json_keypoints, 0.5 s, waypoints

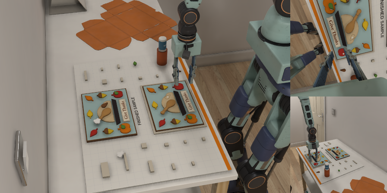R 341 -70 68, 0 0 -100, 100 -2 0, 43. Base. Camera 711 1060 1018, -14 -74 -66, -98 20 -1
{"arm": {"points": [341.4, -70.8, 188.5, 309.9, -69.8, 68.5, 372.8, -70.7, 68.5]}, "base": [0.0, 0.0, 0.000]}

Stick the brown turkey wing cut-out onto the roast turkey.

{"arm": {"points": [329.0, -194.2, 179.7, 299.2, -182.2, 59.8, 358.2, -204.3, 59.5]}, "base": [-0.1, -0.1, 0.000]}
